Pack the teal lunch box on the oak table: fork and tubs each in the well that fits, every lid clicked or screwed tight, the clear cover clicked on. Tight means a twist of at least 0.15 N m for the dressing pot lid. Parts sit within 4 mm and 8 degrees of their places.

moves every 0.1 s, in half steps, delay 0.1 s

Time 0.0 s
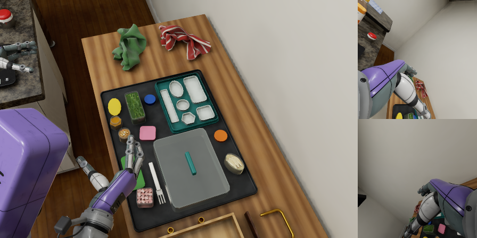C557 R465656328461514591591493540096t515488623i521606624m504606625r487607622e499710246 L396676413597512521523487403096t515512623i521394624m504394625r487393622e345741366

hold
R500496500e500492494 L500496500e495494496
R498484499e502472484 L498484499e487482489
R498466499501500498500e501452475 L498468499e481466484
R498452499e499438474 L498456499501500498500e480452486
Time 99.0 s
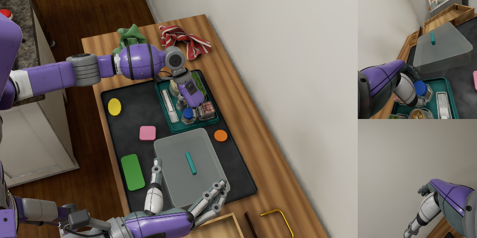C557 R508628304537513592593493464096t515488623i521606624m504606625r487607622e458674214 L517742411500600500430500572050t518486624i524421626m506420626r490458559e432690414

Lr500501505
Lt499500500
hold
Lr500500501
hold
L500498500
L500484500
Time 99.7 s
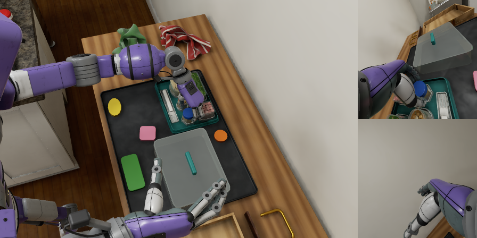C557 R508628304537513592593493464096t515488623i521606624m504606625r487607622e458674214 L517742411500600500431500572051t515486624i524421626m506420626r490460566e432690414

L499466502
L499462502
L499468502
L500482500
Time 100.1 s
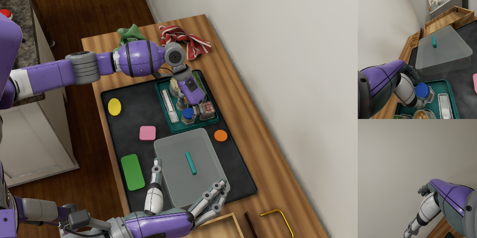C557 R508627304537513592593493464096t515488623i521606624m504606625r487607622e458674214 L517736411500600500431500572051t515486624i524421626m506420626r490460566e431688416

hold
hold
hold
Lt500503501i499496501m500505498
Lt500510501i497487501m499522487
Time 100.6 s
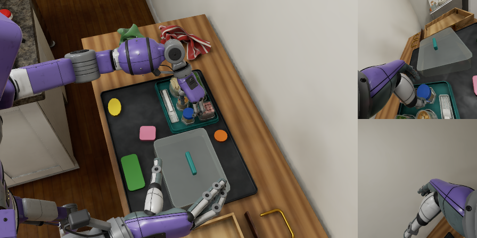C557 R508628304537513592593493464096t515488623i521606624m504606625r487607622e458674214 L517734411500600500431500572051t515487625i524420626m506421625r490460566e431688416

Lt500519500i495479499m499534468
Lt500521499i494480498m500529459
Lt500517497i494486497m501515466
Lt500509498m501501482
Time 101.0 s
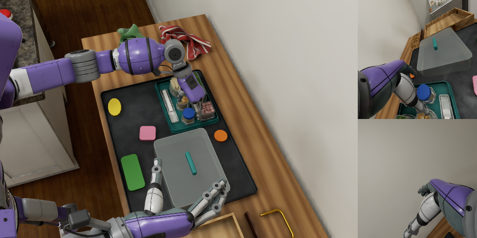C557 R508628304537513592593493464096t515488623i521606624m504606625r487607622e458674214 L517734411500600500431500572065t515507625i518398625m505455589r490460566e431688416

Lm501501491
Lm500500495
L498500499500498500500t500496501i500503501m500501497
L487502495495492502500t500490502i500508502
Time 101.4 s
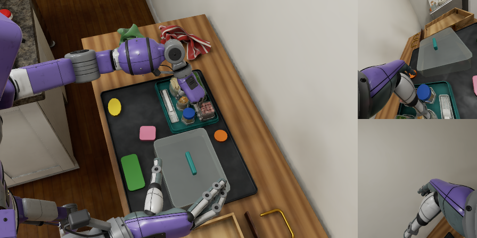C557 R508628304537513592593493464096t515488623i521606624m504606625r487607622e458674214 L517734411500600499430500572071t515512623i515395624m506456574r490460566e431688416

L476504491490484505500t500489501i500511501
L462508487484476507500t500487500i500512500e448526533
L455512484480472507500t500499500i500502500
L449514482480470507500t500492500i500509501m500500498r500500499
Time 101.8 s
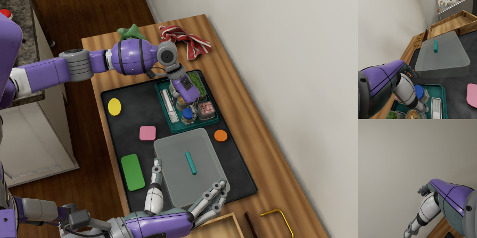C557 R508628304537513592593493464096t515488623i521606624m504606625r487607622e458675214 L510736408496599489420503560051t515498625i515407625m506456574r490460566e421693422

L452512481477468508500t500496500i500505500m501500500r500501500
L450512480477468508500t500493500i500507500m500500499r500500499
L450514480477470508500t500501500i500499500m500500501r500500501
L449516482479470509500t499500500i500499500
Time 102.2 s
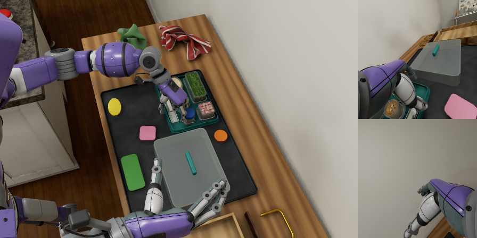C557 R508628304537513592593493464096t515488623i521606624m504606625r487607622e458674214 L501738404495597476409506542044t515494625i515413625m506456573r490460565e411698426

L449516482479470509500
L449518482479470509500
L449520482479470509500
L449522482479470509500
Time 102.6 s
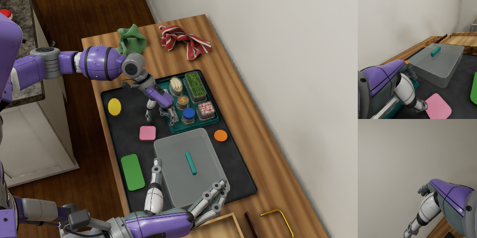C557 R508628304537513592593493464096t515488623i521606624m504606625r487607622e458674214 L490741399496592461402505520045t515494625i515412625m506456574r490460566e396701430

L452524481480470507500
L459528484483476506500
L470528488487482506500
L485518494492490503500
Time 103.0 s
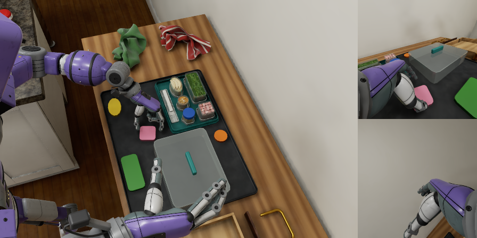C557 R508627304537513592593493464096t515488623i521606624m504606625r487607622e458674214 L480747395501585448400501499045t514494625i515412625m506456574r490460566e382702431

hold
hold
hold
L500508500
L500516500
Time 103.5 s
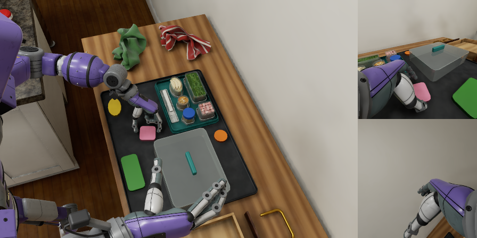C557 R508628304537513592593493464096t515488623i521606624m504606625r487607622e458674214 L480748395501585447400500498045t514494625i515412625m506456574r490460566e381702431

L500520500
L500518500e503500499
L500516500
L499512502
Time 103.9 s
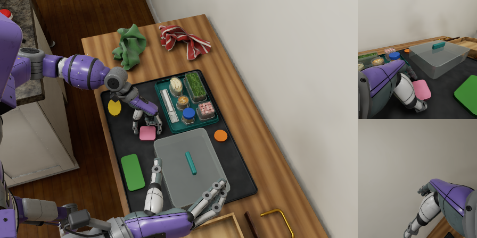C557 R508627304537513592593493464096t515488623i521606624m504606625r487607622e458674214 L480752395501585447400500498045t514494625i515412625m506456574r490460566e381703431

hold
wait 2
Lt500497500i500505500
hold
hold
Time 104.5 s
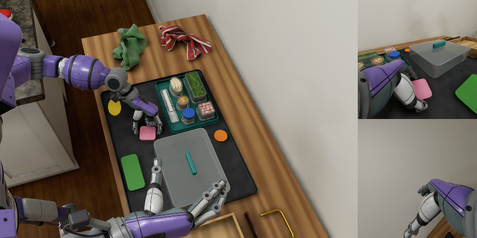C557 R508628304537513592593493464096t515488623i521606624m504606625r487607622e458674214 L480752395501585447400500498043t516493625i516415625m506456574r490460566e381703431

Lt499496500i499505500
hold
Li500505500
Lt499497500i500505500
Lt499496500i500505500
Lt499501500i500501500
Lt499494500i500506500m500500499r500500499
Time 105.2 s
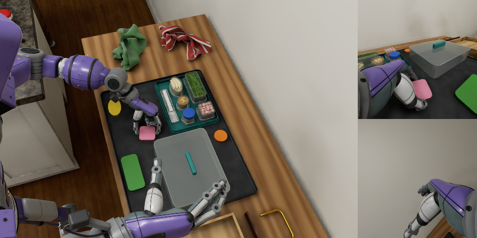C557 R508628304537513592593493464096t515488623i521606624m504606625r487607622e458674214 L480752395502585447400500498038t516491625i515419626m506456574r490460566e381703430

Lt500487499i501513499m500500497r500500497
Lt500482498i501518497
Lm500500497r500500497
Lt500482498i501519497m500500497r500500497
Lm500500497
Lm500500497r500500497
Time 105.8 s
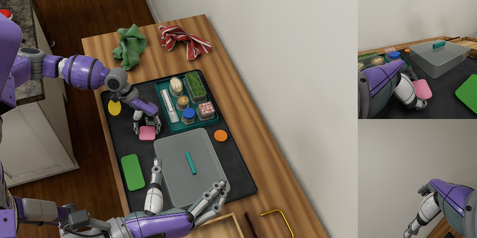C557 R508628304537513592593493464096t515488623i521606624m504606625r487607622e458674214 L480752395502585447400500498035t516489625i515421625m506456569r490460561e381703430

hold
L502490501m500500497r500499497
L507466503
L529444514500496500500m500500497r500499498
L555436524500490500500
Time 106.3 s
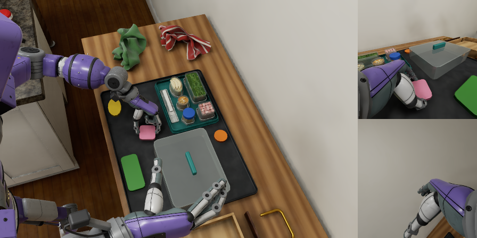C557 R508627304537513592593493464096t515488623i521606624m504606625r487607622e458674214 L481748396501585447400500498035t516489625i515421625m506456565r490459558e383702431

L579444533500488500500m500499498r500499498
L592454538501486498500
L594466541501484498500
L595474544501484498500
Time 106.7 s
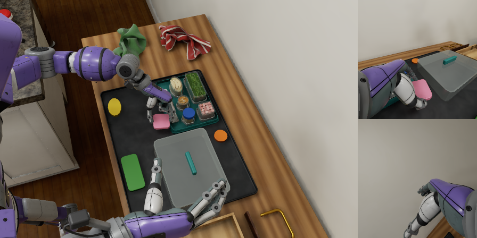C557 R508628304537513592593493464096t515488623i521606624m504606625r487607622e458674214 L495738402506585447401500490036t516489625i515421625m506455563r490458556e394701430

L599482543500484500500
L599488543502484501500
L599496543503482499500
L595506542503482499500
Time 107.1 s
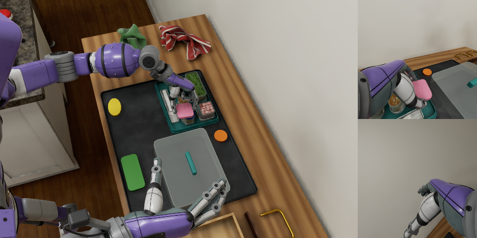C557 R508627304537513592593493464096t515488623i521606624m504606625r487607622e458674214 L516733411511584447402500479036t516489625i515421625m506455563r490458556e413699424

L580516536503486499500
L556524526503490499500
L533526515503492499500
L514516508
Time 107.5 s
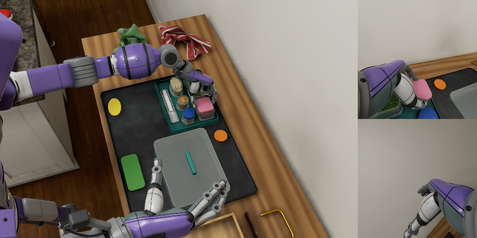C557 R508628304537513592593493464096t515488623i521606624m504606625r487607622e458674214 L532736417516584449405500470036t516489625i515421625m506455563r490458556e430693414

hold
L499502502
hold
L500504500501500498500t500472495i503526494r500499500
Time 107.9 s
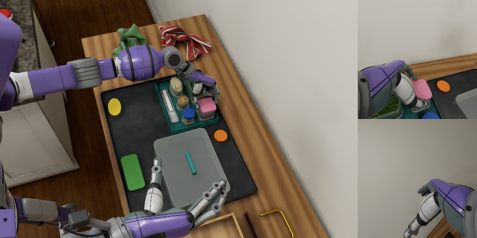C557 R508627304537513592593493464096t515488623i521606624m504606625r487607622e458674214 L534738418517585450405501468036t516489625i515421625m506455563r490458556e432692412

L500506500t501467493i504531492
L499510502498500499500t501466492i504533491
L500512500
L500512500
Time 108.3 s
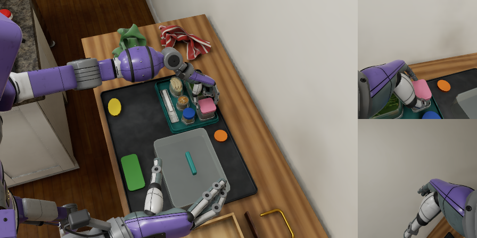C557 R508628304537513592593493464096t515488623i521606624m504606625r487607622e458674214 L534739419518584449405501468035t515488624i514421625m506455563r490457556e433692411

L500512500
L500514500
L500518500
L499520502
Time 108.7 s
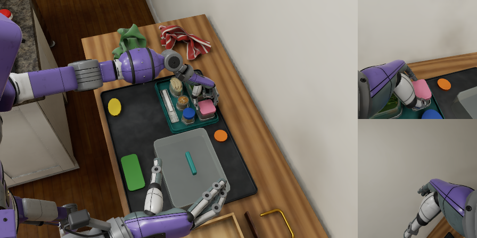C557 R508627304537513592593493464096t515488623i521606624m504606625r487607622e458674214 L534741418518584449405501468035t515488624i513421625m506455563r490457556e433692411

L498524499
L498526499
hold
L498516499t499482498i502517498
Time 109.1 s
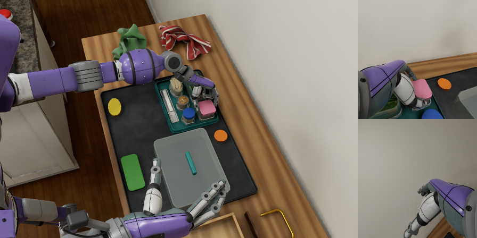C557 R508627304537513592593493464096t515488623i521606624m504606625r487607622e457674214 L534742419519584449405502468035t517489624i514422625m506455563r490457556e434692409

L494504498t499500500i499500500
L494500498t500501500i500499500
Lt500502500i500499500
Lt500502500i500499500
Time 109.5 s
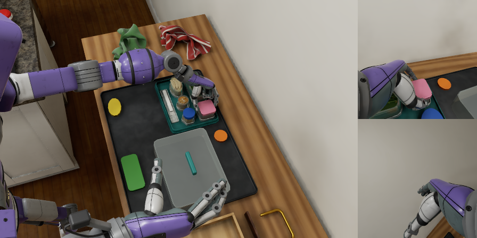C557 R508628304537513592593493464096t515488623i521606624m504606625r487607622e458674214 L534742418518584449405501468038t517490624i514419625m506455563r490457556e433694411

Lt500503500i500499500
Lt499504500i500496500m500501504r500502504
Lt499502500i501496500m500500506r500501505
Lt499500500m500500506r500501505
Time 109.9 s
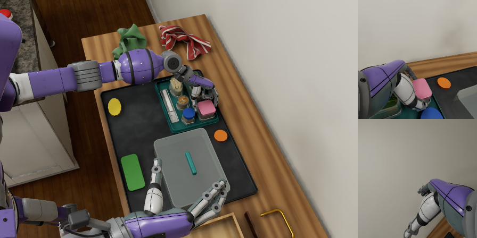C557 R508627304537513592593493464096t515488623i521606624m504606625r487607622e458674214 L534742418518584449405501468041t517493624i514417625m506456564r490457557e432694411

Li501499500m500500506r500501505
L500498500t499499500m500501505r500501505
Li500501500r500501504
Lm500500502
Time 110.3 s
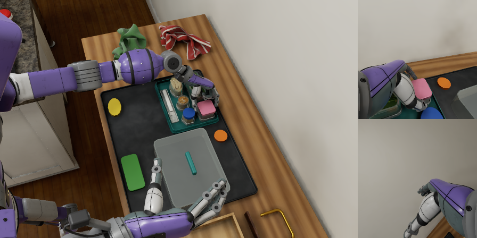C557 R508627304537513592593493464096t515488623i521606624m504606625r487607622e458674214 L534742418518584449405501468042t516493624i515414625m506456572r490459564e432694411

hold
hold
L504486489502494501500t500499500i500502500
L511472477505486504500t500494500i501507500m500500499r500500499
L520468460507478505500t500498500i500502500m500500501r500500501e488502515
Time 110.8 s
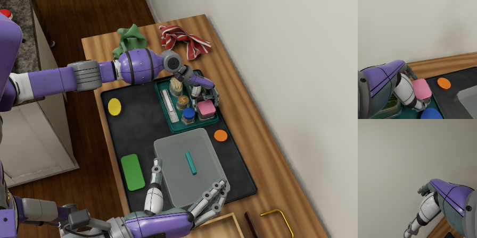C557 R508628304537513592593493464096t515488623i521606624m504606625r487607622e458674214 L534741418519585450406501467041t515492624i515415625m506456574r490460566e432694412

L525474447509472506500t500495500i500505500m500501500r500501500
L527484442508470507500t500501500i500498500m500500501r500500501
L530490441508470507500
L532498441510468506500
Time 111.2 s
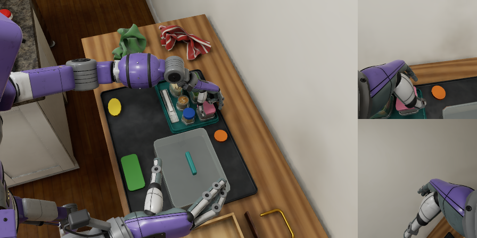C557 R508627304537513592593493464096t515488623i521606624m504606625r487607622e458674214 L538736408523588459413500450034t515488624i515420625m506457574r490460566e431694412

L531508443510468506500
L527530446509470506500
L521550457507474505500
L513558473505484504500
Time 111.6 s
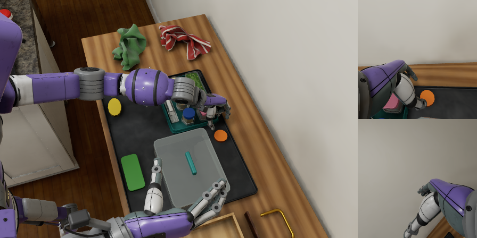C557 R508627304537513592593493464096t515488623i521606624m504606625r487607622e458674214 L545737397527592470426500433038t515489624i515417625m506456575r490460566e438695403

L506550490
L500532500
hold
hold
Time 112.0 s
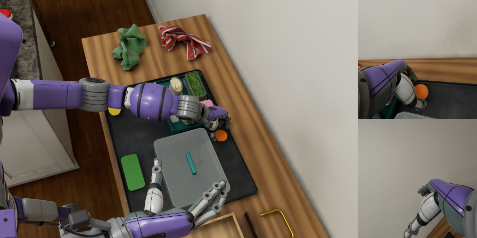C557 R508628304537513592593493464096t515488623i521606624m504606625r487607622e458674214 L547747394527593474431500428038t515489624i515417625m506456575r490460566e441697395

L500500500
L500502500
L502508501
L502514501502500501500
L502518501
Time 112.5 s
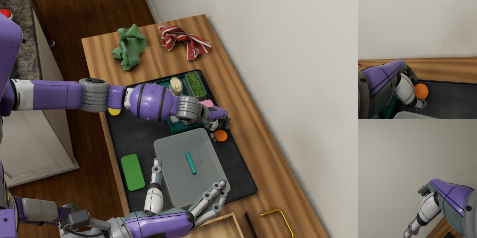C557 R508627304537513592593493464096t515488623i521606624m504606625r487607622e458674214 L547748394527593474431500428038t515489624i515417625m506456575r490460566e441697395

L501518498
L501516498
L500512500
L500508500
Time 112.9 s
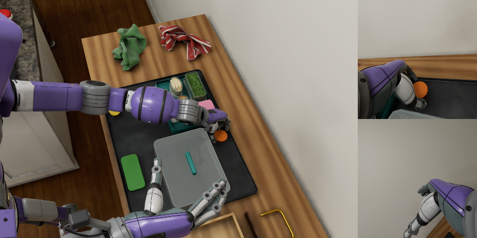C557 R508628304537513592593493464096t515488623i521606624m504606625r487607622e458674214 L547752394527593475431501428037t515489624i515418625m506456575r490460566e442697393

Li500498500
hold
Lt500495500i500505500
hold
hold
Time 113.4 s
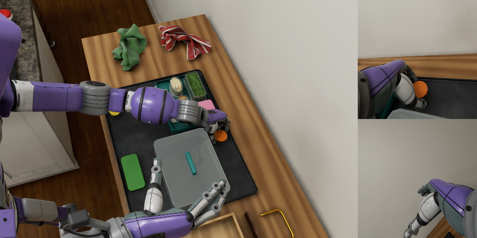C557 R508628304537513592593493464096t515488623i521606624m504606625r487607622e458674214 L547752394527593474431500428036t515489624i515421625m506456575r490460566e442697393

Lt500495500i500505500
L501506503500498500500
Li500504500
Lt499500500i500501500
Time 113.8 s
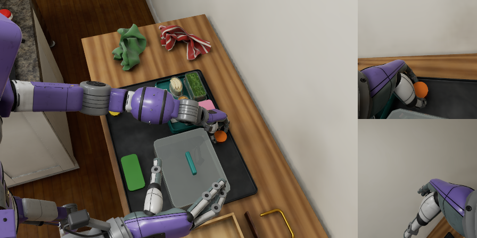C557 R508628304537513592593493464096t515488623i521606624m504606625r487607622e458674214 L547752394527593474431500427031t516487624i515426625m506456575r490460566e442697392

Lt499493499i500505499m500500499r500500499
Lt500486499i501511498m500500497r500500497
Lt501481498i502516497
Lm500500497r500500497
Lt500481497i502516497m500500497r500500497
